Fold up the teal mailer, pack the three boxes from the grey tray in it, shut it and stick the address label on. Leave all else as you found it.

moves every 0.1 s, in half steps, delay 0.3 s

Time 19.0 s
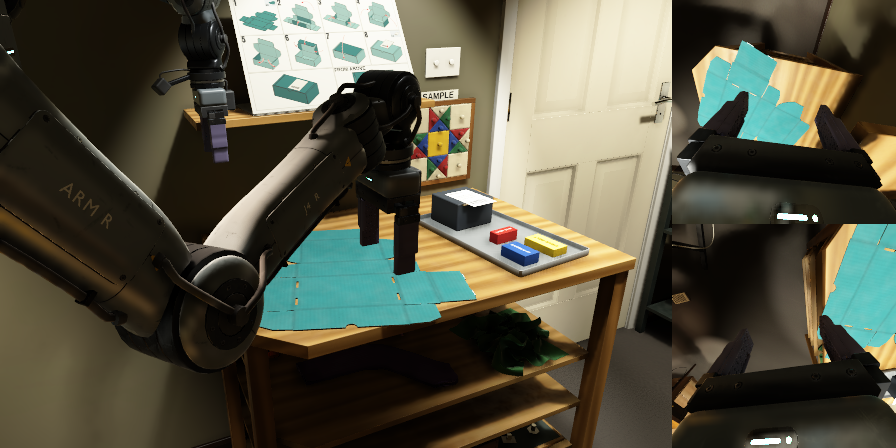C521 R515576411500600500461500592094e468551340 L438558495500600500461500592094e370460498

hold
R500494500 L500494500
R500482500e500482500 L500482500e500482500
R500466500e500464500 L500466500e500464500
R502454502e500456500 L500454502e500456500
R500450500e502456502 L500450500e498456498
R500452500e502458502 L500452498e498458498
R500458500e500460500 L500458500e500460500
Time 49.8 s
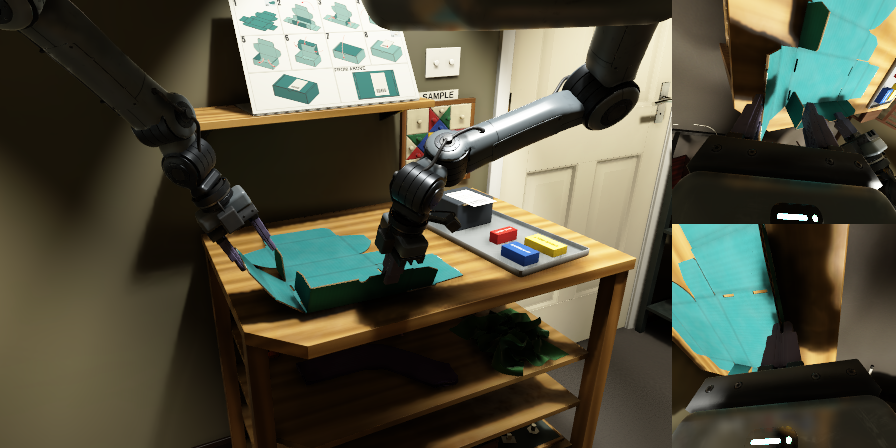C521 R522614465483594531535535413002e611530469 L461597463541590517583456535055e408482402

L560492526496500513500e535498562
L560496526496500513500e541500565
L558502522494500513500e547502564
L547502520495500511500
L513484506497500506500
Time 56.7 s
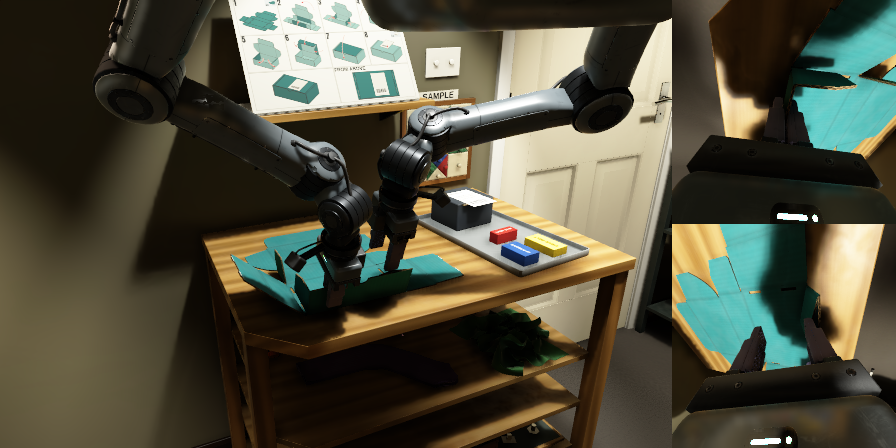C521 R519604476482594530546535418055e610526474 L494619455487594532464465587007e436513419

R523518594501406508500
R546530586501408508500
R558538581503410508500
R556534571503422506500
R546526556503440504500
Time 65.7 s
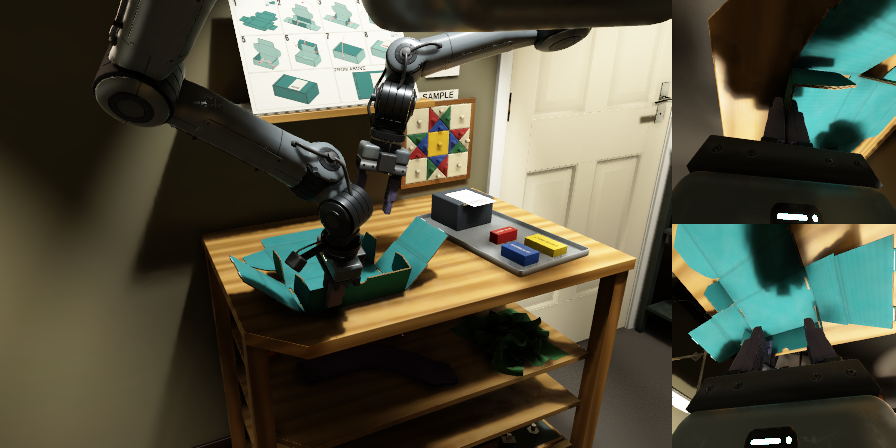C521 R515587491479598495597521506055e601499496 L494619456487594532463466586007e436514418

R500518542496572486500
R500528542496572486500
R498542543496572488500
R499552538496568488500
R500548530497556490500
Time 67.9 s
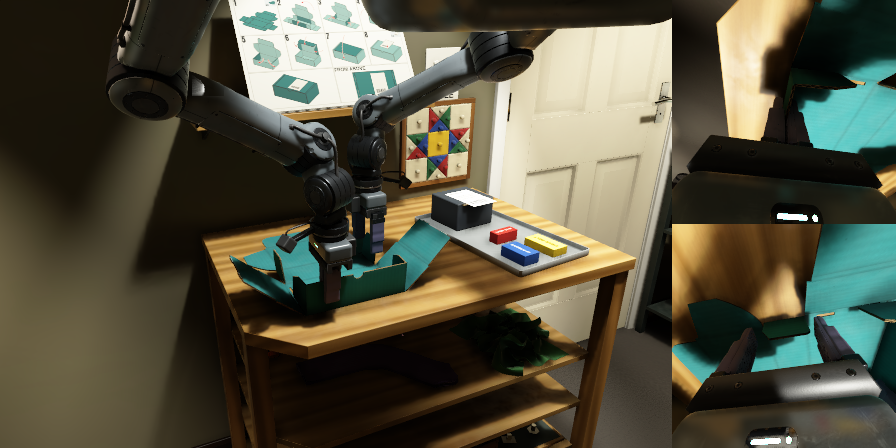C521 R514619513500600500539500408080e570512483 L493619458499600502462498592007e439512422

hold
R500500500500500500476 L500502500
L500504500
L500506500
L500510500
R502500500502500502500
R502500498508500503500
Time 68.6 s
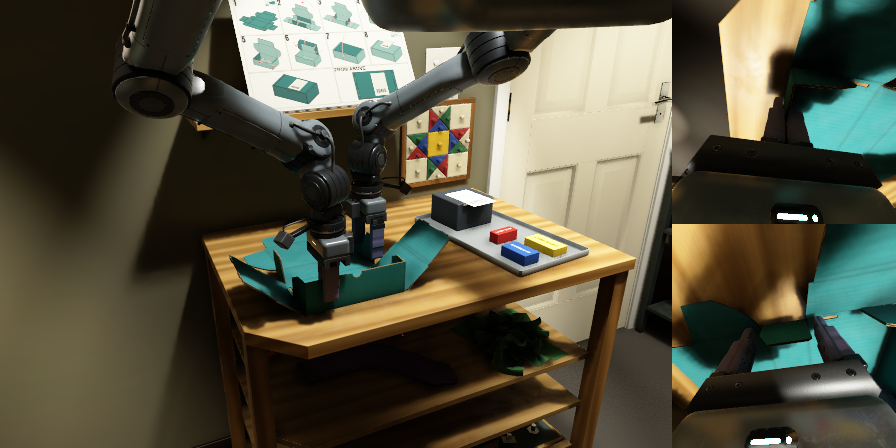C521 R514620513500600500539500408079e570512483 L493619458500600500462500592007e439512422

R503500495515500504500 L502510498498500498500
R505494493521500509500
R505494493528500512495
R505492491532500514500e568504509
R505492489532500514500e560502508
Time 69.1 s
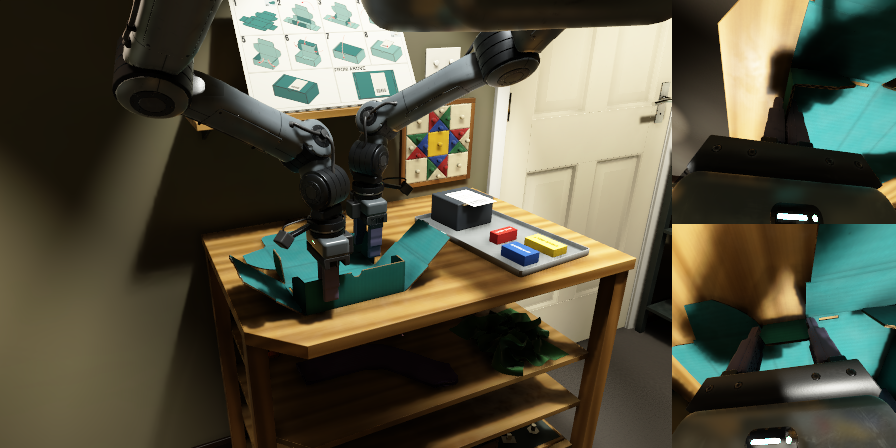C521 R514619512497600509538510408061e580514485 L493619458500600499461501592007e439512423

R507494489532500514500e551502505
R506496487534498513500
R506498485534498513500
R508500485524498511500
R507502489509500505500
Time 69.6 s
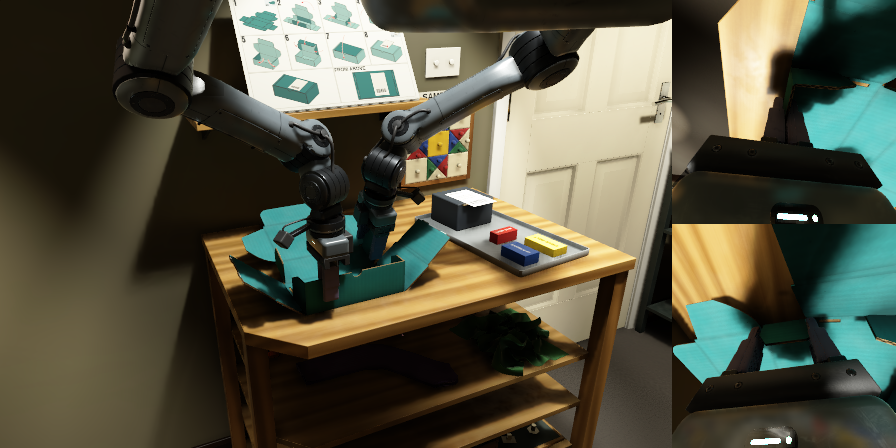C521 R515617510484591539535542416061e595515487 L493619458501600499461501592007e439512422

hold
hold
R501504494500498500513
hold
hold
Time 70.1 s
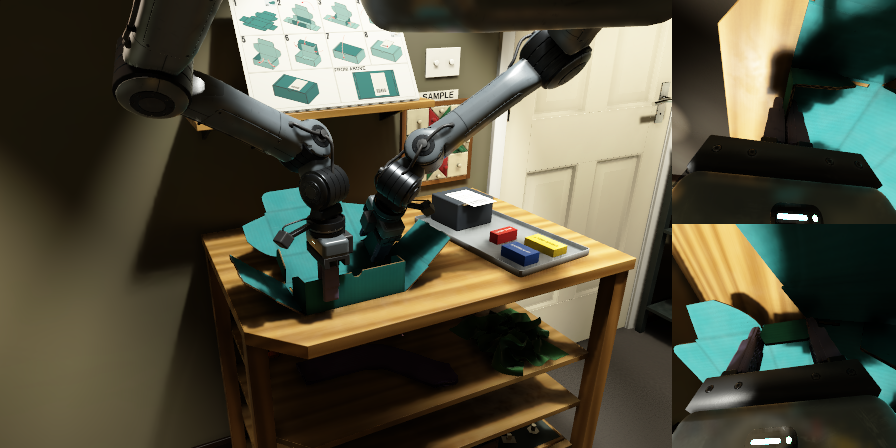C521 R516616509479583552531556423061e597514487 L493619458501600499462501592007e439512422

hold
hold
hold
R501504496498498498500
R503504490491500495500
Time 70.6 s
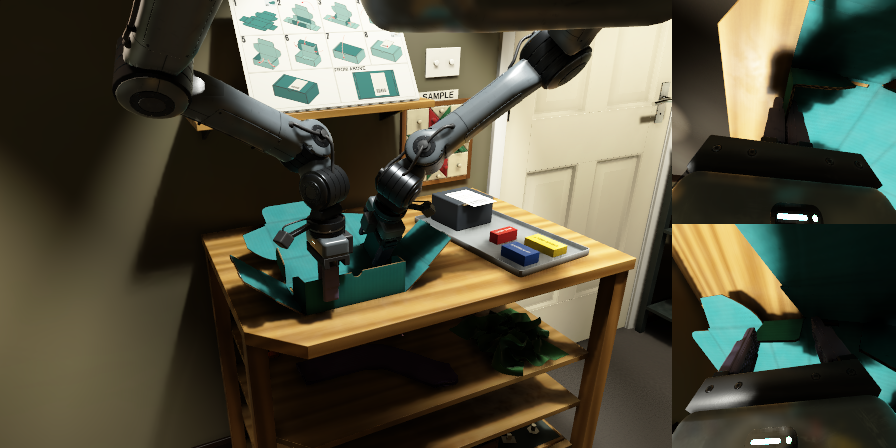C521 R516616508478583552531556423074e598514487 L493619458501600499462501592007e439512423

R506502483481500491500
R509498479472498488500
R511492476466498487500
R512488470461500483500
R516486468461500483500e472496502
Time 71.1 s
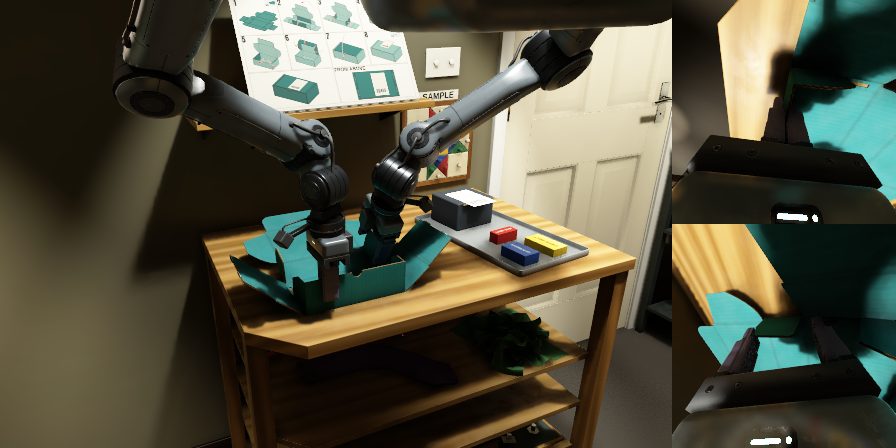C521 R516615507482588544533548419075e598515487 L493619458501600499462501592007e439512422

R517486465461500483500
R519488465461500483500
R517492461462498485500
R519498459466498485500
R518502457474500487500
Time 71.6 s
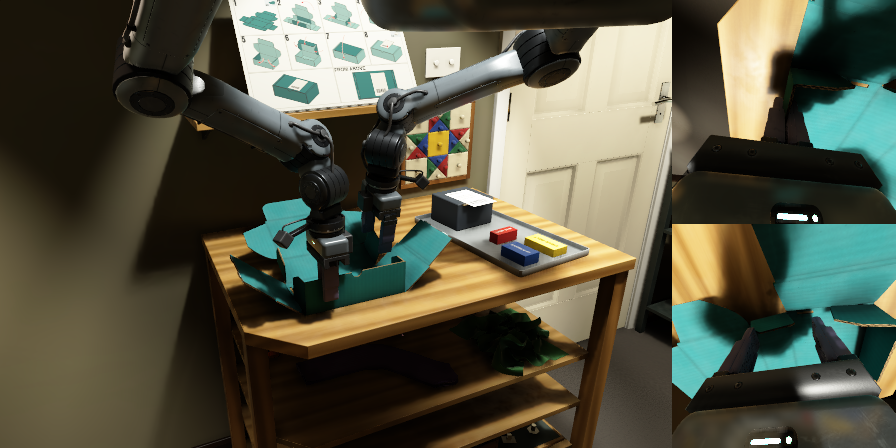C521 R518609502494599515538516409075e594514487 L493619458501600499462501593007e439512422

R518508455481500493500
R518516457489500495500
R517522459495500497500
R513528466502500500500
R513530474506500503500
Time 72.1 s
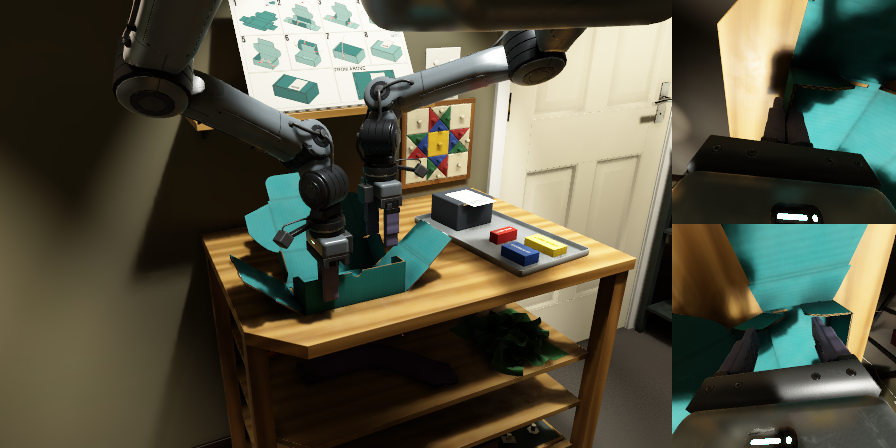C521 R521606494502600496538496408074e589513487 L493619458501600499462501593007e439512422

hold
hold
hold
hold
R507506493492500499507
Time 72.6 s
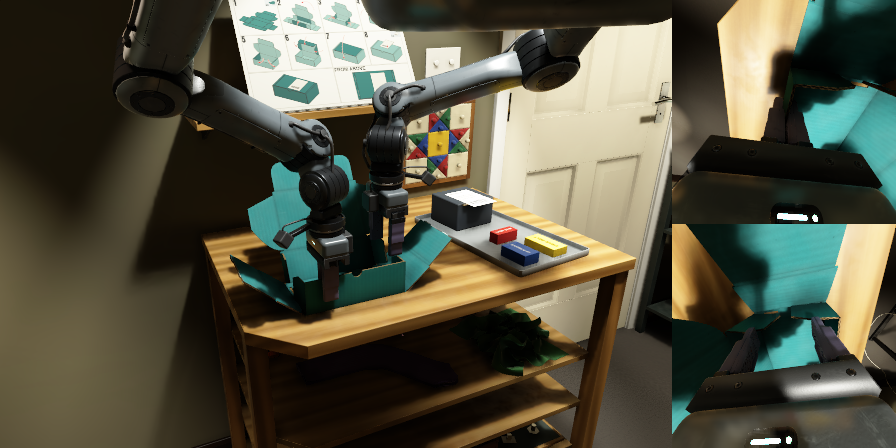C521 R522608490499600503538503408073e593515486 L493619458501600499462501593007e439512422

R505490495
R499470506e490480516
R493456519e484460529
R491454525e484452530
R495460523e485458526
R498478512
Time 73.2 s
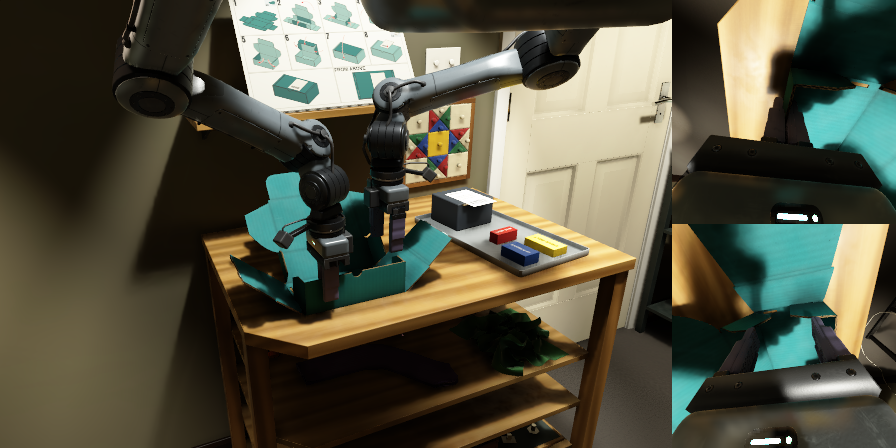C521 R522603491499600501538501408076e592511489 L493619458501600499462501593007e439512423

hold
R500500498
hold
R500504502502500500500
R497516519510500503500
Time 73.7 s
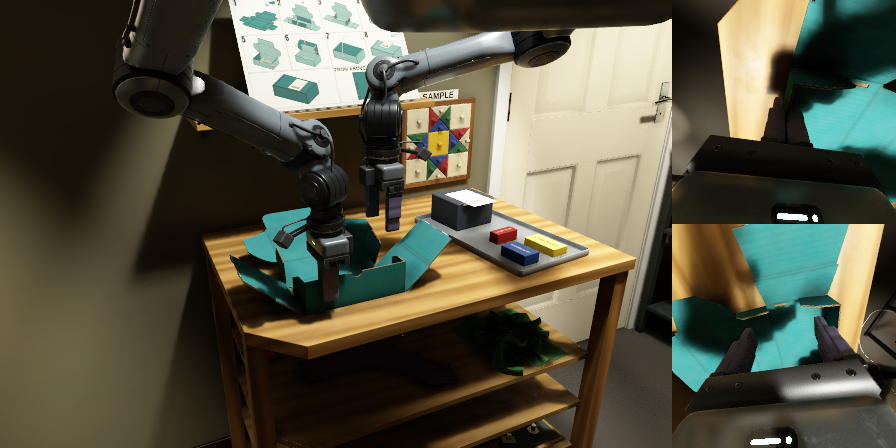C521 R521596495500600500538500408080e591506493 L493619458501600499462501592007e439512423

R491530534519500507500
R490538542525500509500
R488538542526502511500
R489538538523502509500
R493540533519500507500
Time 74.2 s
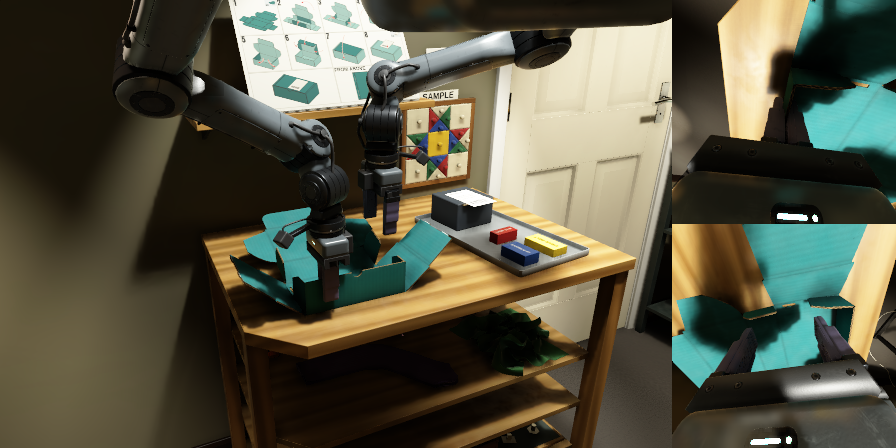C521 R519601500496599510538510408080e592507492 L493619458501600499462501592007e439512423

R493540523
R496542515
R495540511
R497536508
R501522506
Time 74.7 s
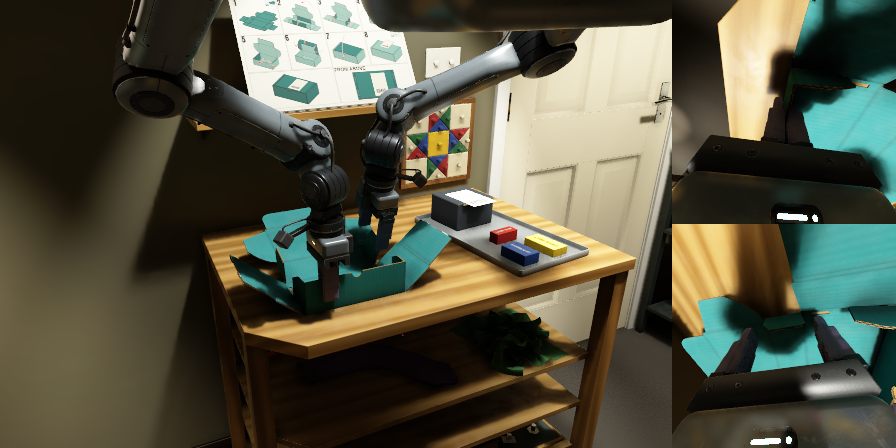C521 R517612509491596525536527411080e591511489 L493619458501600499462501592007e439512422

hold
hold
R500500498
hold
hold
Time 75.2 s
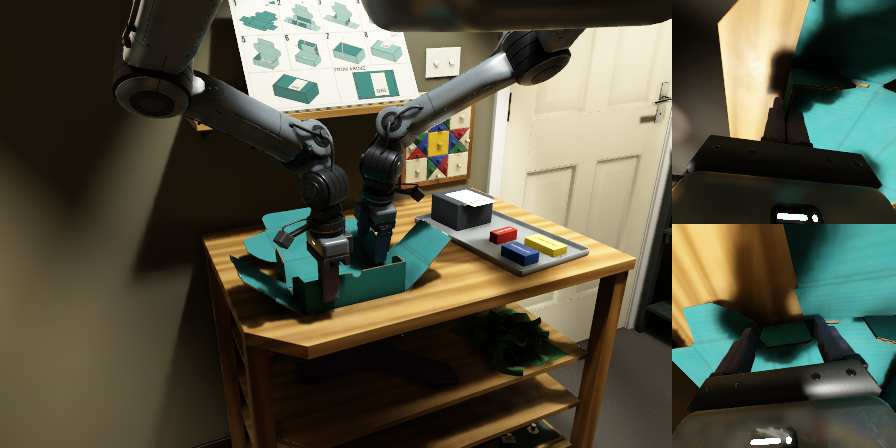C521 R516618511490596525536527411080e589513488 L493619458501600499462501592007e439512423

hold
R502500498
hold
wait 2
R502500500500500500476
L502508498
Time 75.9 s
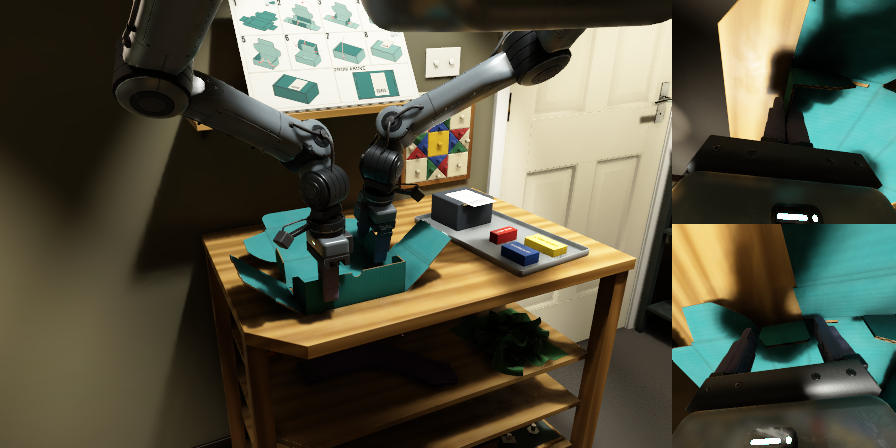C521 R516618510490596525536527411080e589513488 L493619458501600499462501592007e439512422

hold
R500500500502500500500 L502510498
R500500498504500501500 L502512498
R501500496509500505500
R505498491519500507500e523498503
R507496489528500510500
R508498485532500512495
R508500483530500512500
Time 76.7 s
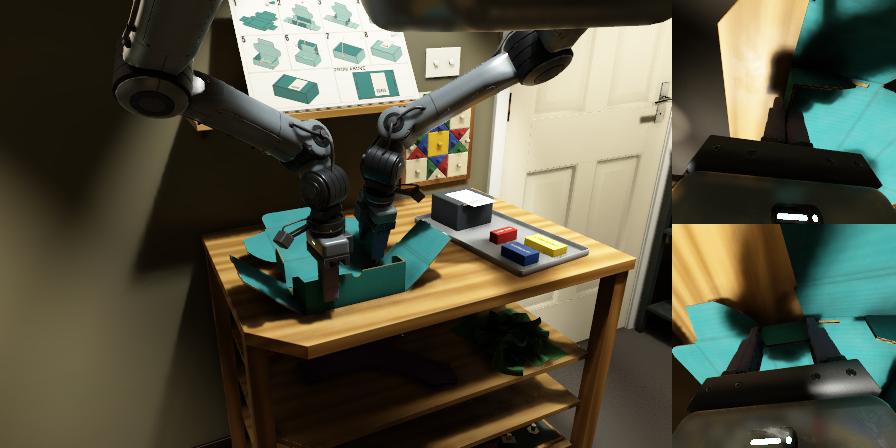C521 R516617510488594531535533413061e592513488 L493619458501600499462501592007e439512422

R508502487515500508500
hold
R505506493498500498500
hold
hold
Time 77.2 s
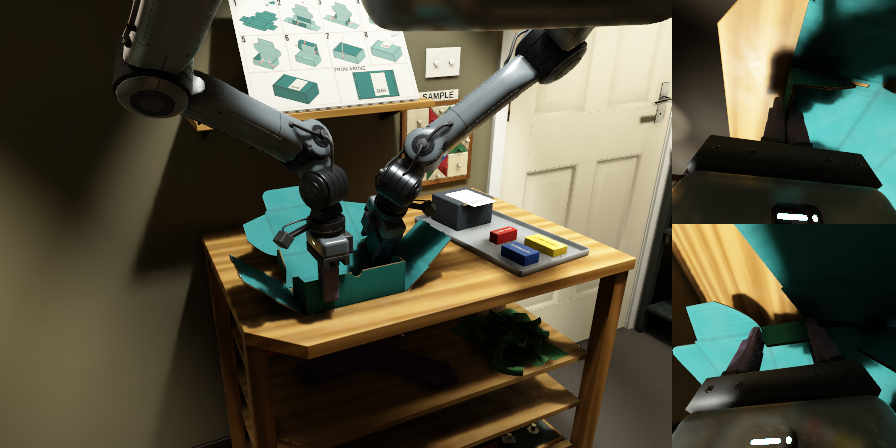C521 R517616508479582553531557424060e596512488 L493619458501600499462501592007e439512422

R505506493498500498514
hold
hold
hold
hold
R503502494490500497500
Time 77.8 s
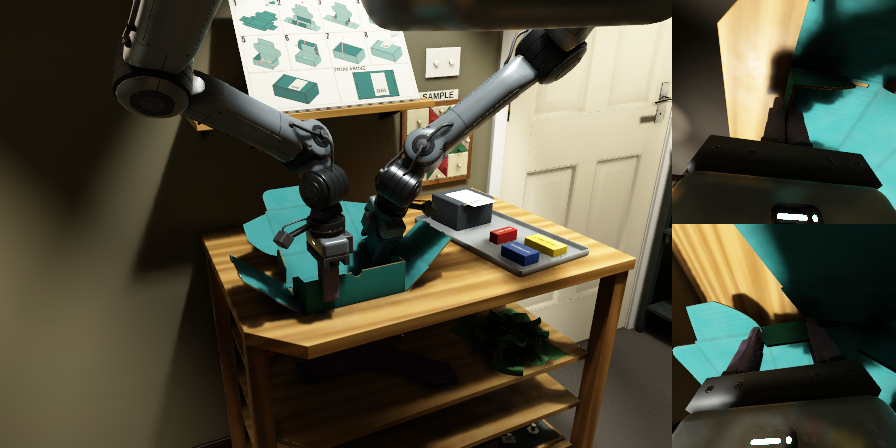C521 R517616508480582553531557424066e596512488 L493619458501600499462501592007e439512422

R504500487481500493500
R507496481472500488500
R511490476466498487500
R513484476464500485500e486496504
R515482474464500485500
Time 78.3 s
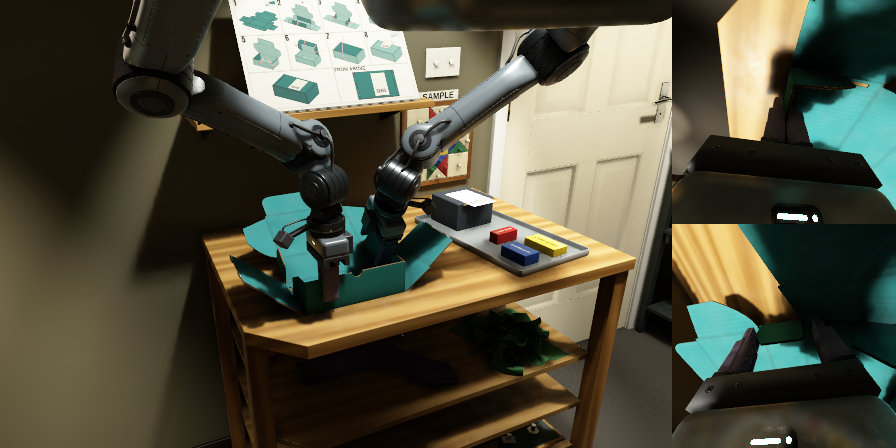C521 R517616506483588544533547418075e597513487 L493619458501600499462501592007e439512422

R512484470464500485500
R516486470463500483500
R514490468466500485500
R516494468470500488500
R515498464479500491500
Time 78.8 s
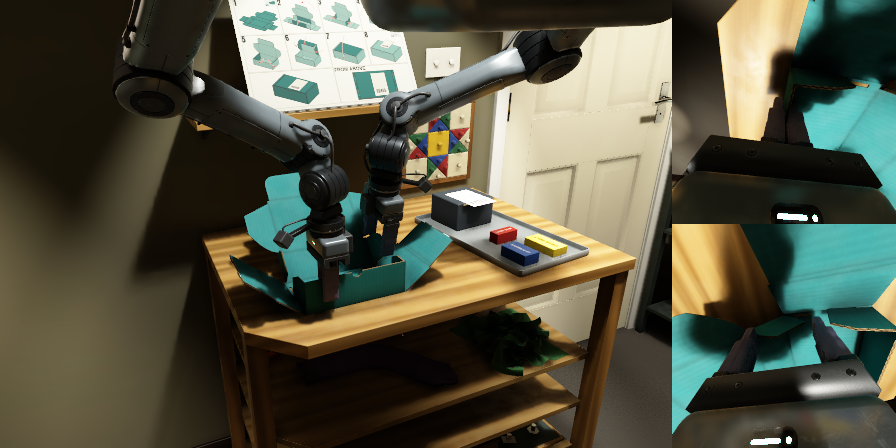C521 R520610501495599513537514408075e591512488 L493619458501600499462501592007e439512422

R513504464485500492500
R511508466
R510512468500500500500
R509516475508500503500
R505516481511498505500
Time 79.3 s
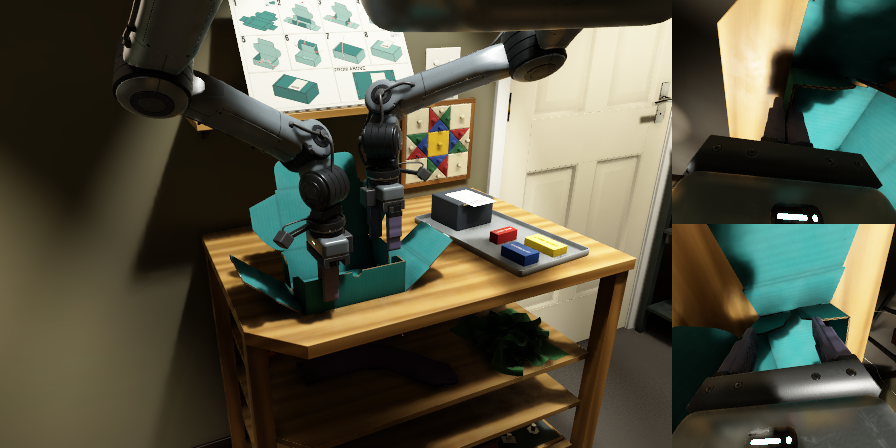C521 R523608494503600494537493407075e588512488 L493619458501600499462501592007e439512422

R504512487506498503500
hold
hold
hold
L501512496500498500540
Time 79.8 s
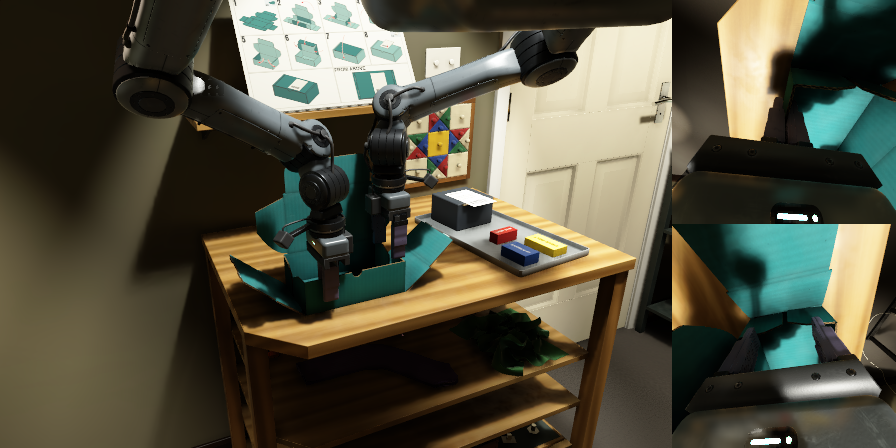C521 R524609489501600501537501407074e592514487 L493619458501600499462501592007e439512422

L501512496498498500540
L501512496498500500540
L501510496498500500540
L502502498500498500537
hold
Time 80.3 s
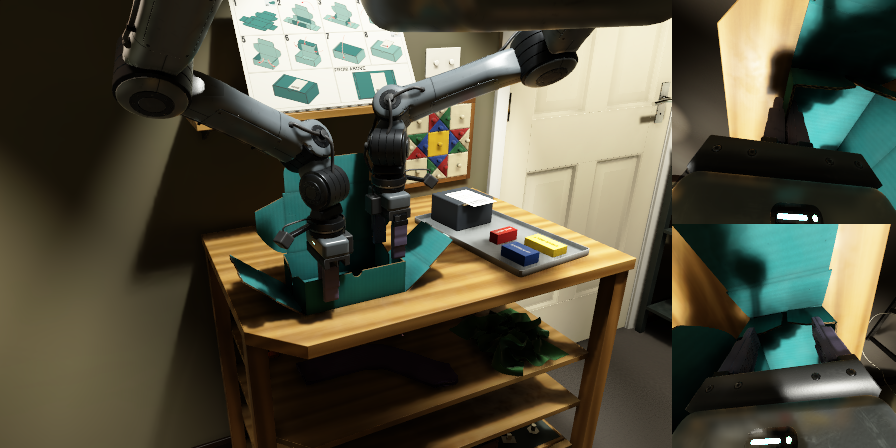C521 R524609489501600501537500407074e592514487 L493619458501600499462501592008e439512422

L500500498500500500500
hold
hold
hold
L500496500
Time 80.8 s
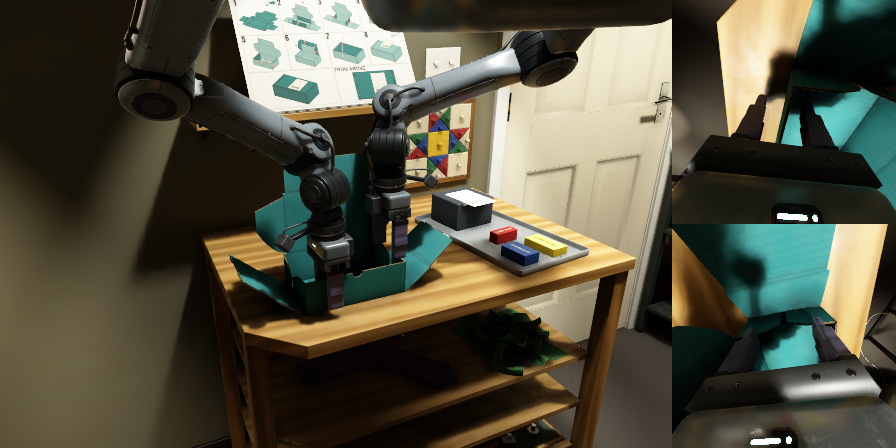C521 R524609489501600500537499407075e592514487 L493620458501600499461501592055e439513422

L500474500
L500448498502500500500
L495428495513498492500e444464477
L488418488522494483500
L463420479519476475500
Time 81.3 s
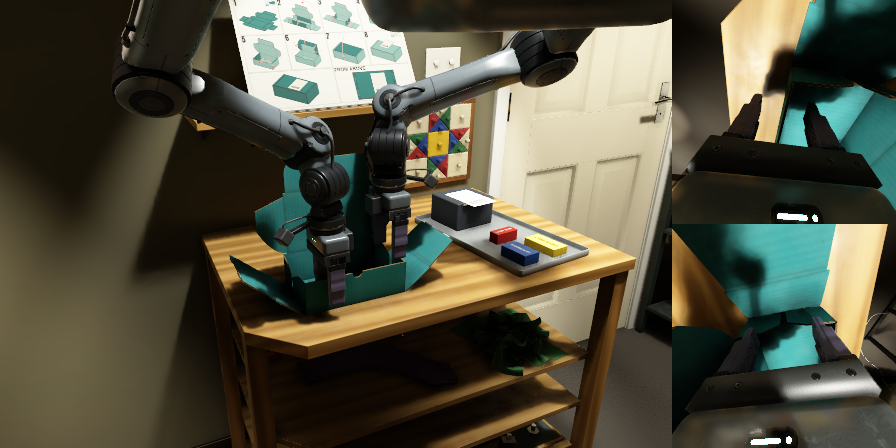C521 R524609489501600500537499407075e592514487 L493614458501600500461500592059e437510422

L442432472510456468500
L419450467496438468500
L406468467481426468500
L399480474475424469500e456458413
L397490482474424469500
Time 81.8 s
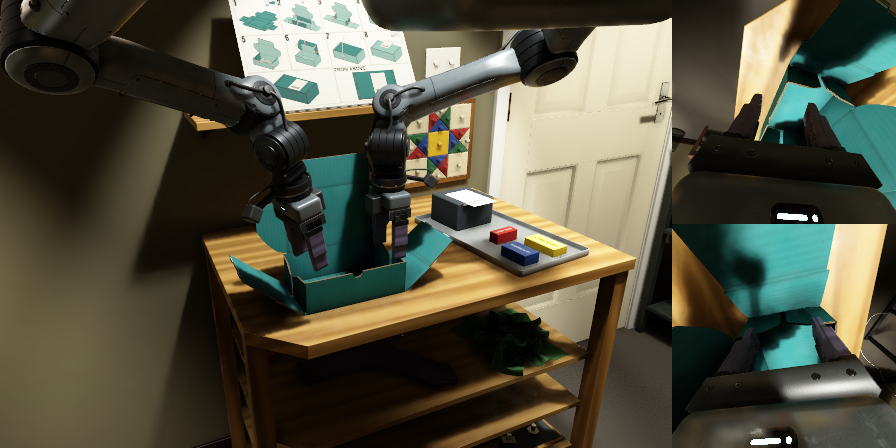C521 R524609489501600500537499407075e592514487 L483596453518597515440499580059e417501404

L396502496475428469500
L396516506476432471500
L399520514478434475500
L405522515479438477500
L419518513483450480500
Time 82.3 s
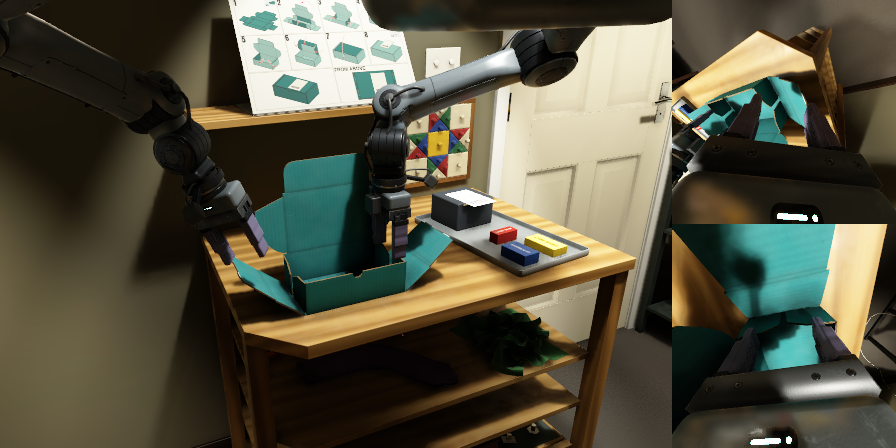C521 R524609489501600500537499407075e592514487 L452593450538591513408537511059e405492380

L441514510488462486500
L471508506493480493500
L492504501
hold
hold
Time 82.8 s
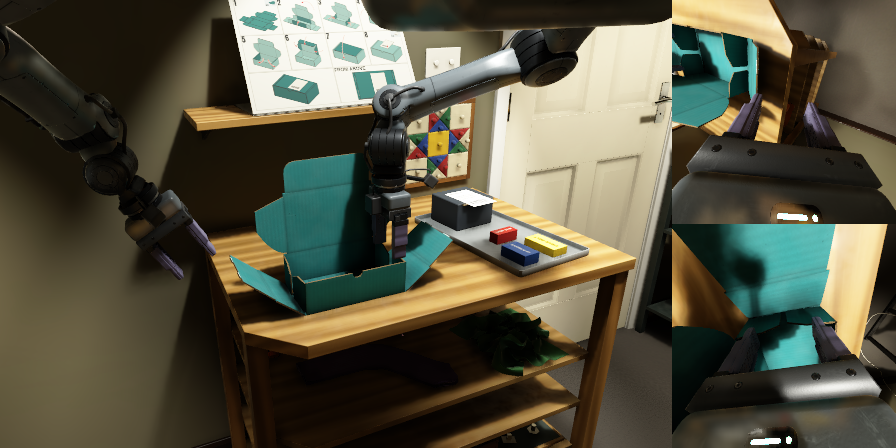C521 R524609489501600500537499407075e592514487 L433597453547587518420550468059e406493379

hold
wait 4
R500510498 L514524498500498500500
L529550502
L535560505500498500500e517530522
R500510498 L534556509e517528524
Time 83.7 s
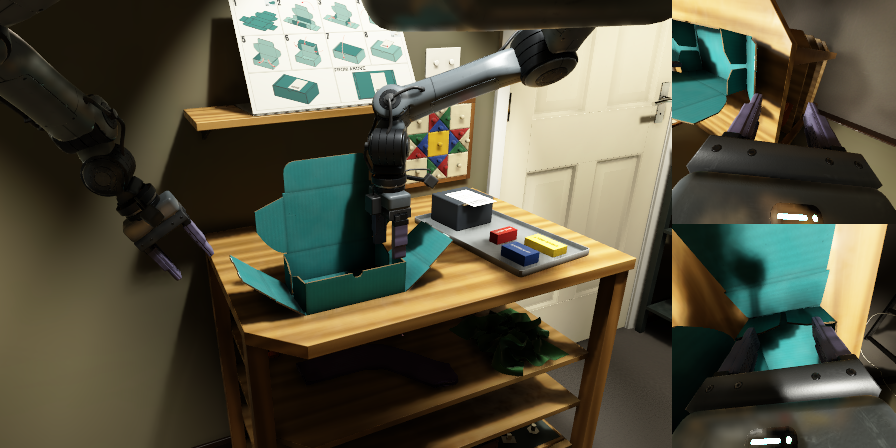C521 R524609489501600500537499407074e592514487 L434599453546587518419550468059e407495380

L536534511
L543508516
L545480520
L551468519
L553468521499500506500
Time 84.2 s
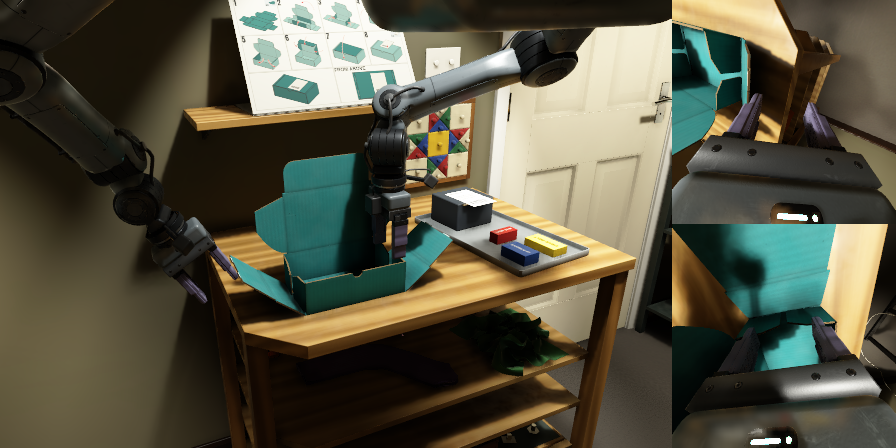C521 R524609489501600500537500407074e592514487 L443610456546587519420550467059e410501385

L558478522495500511500
L560488524495500509500
L560496524497500506500
L564508523498500502500e521516537
L562518524502500498500
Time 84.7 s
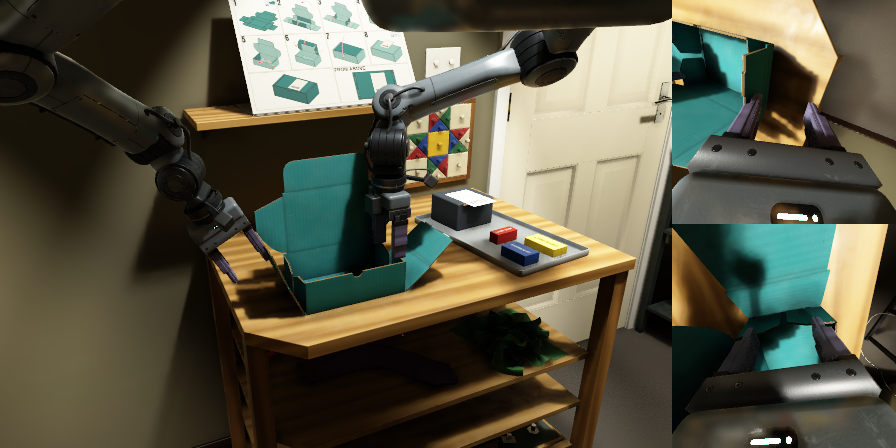C521 R524609489501600500537500407075e592514487 L458603462542589517417545466059e411502388

L549526519503500494500
L540532515501500494500
R500510498 L538532515
L538528515500500500500
L530528510497500510500
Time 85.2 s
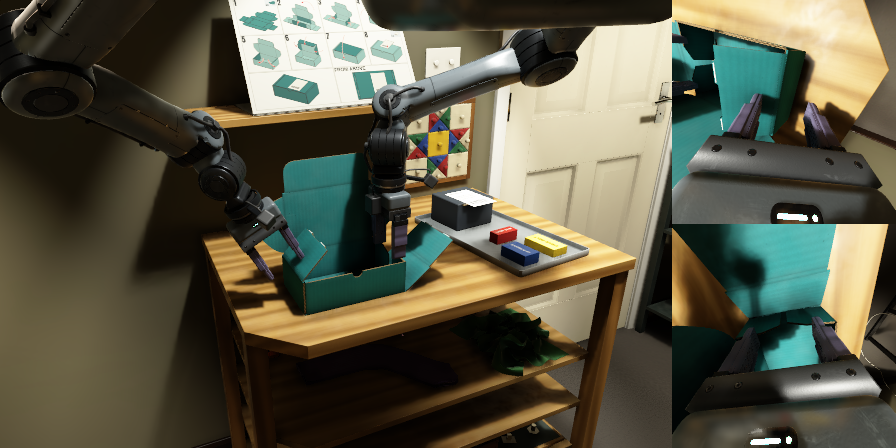C521 R524609489501600500537500407074e592513487 L474608469543589518418546466059e419509397

L521524505493500519500
L512514502494500515500
hold
hold
hold
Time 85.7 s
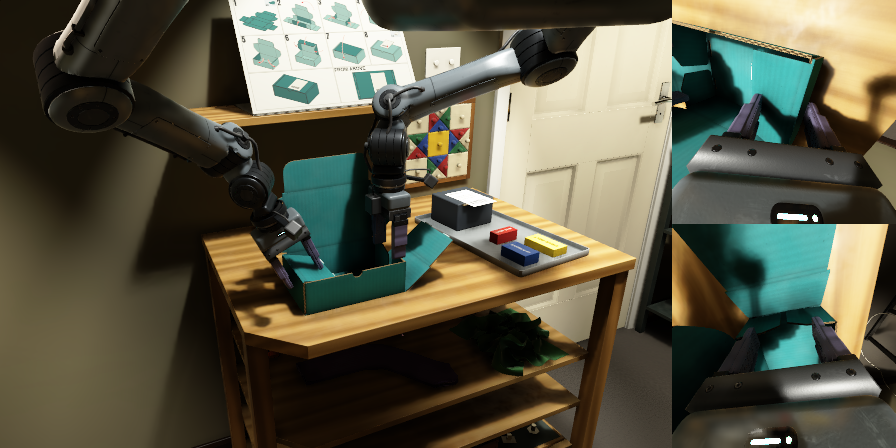C521 R524609489501600500537500407074e592514487 L481614472535593515415538465059e425513404

L493506495492500515482
L487512492486500532500
L489518495485500536500e536498556
L491526495485500536500
L494528497486500530500
